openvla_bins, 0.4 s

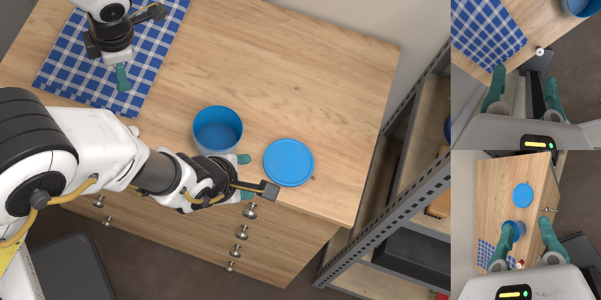R 29 44 936, 44 0 90, 9 99 -5, 40. L -185 -145 1001, -7 40 91, 31 88 -36, 63. Camera 1078, 7 -40 -91

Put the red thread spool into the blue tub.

149 125 156 184 126 138 143 129 152 155 127 130 136 212
